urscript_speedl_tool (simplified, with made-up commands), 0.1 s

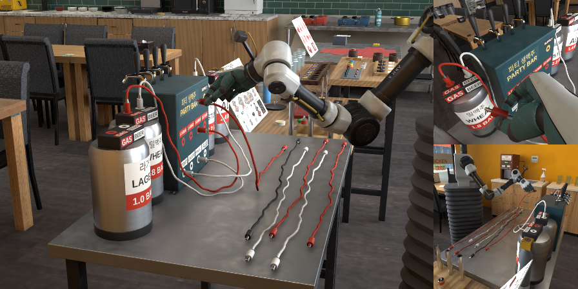R -26 326 1440, -71 68 -16, -23 -1 97, 2, tips 16 35 124, 16 60 125, 7 45 63, -10 42 56, -22 41 51. Base. Camera 630, 0 30 95, 100 0 0

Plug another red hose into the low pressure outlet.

speedl(in_tool([-0.117, 0.238, 0.052, -0.60, -0.28, 0.51]), a=5)
rq_move(255)
set_thumb([0.000, 0.000, 0.000])
set_index([0.000, 0.000, 0.000])
set_middle([0.000, 0.000, 0.000])
set_ring([0.000, 0.000, 0.000])
set_little([0.000, 0.000, 0.000])
set_base([0.000, 0.000, 0.00])
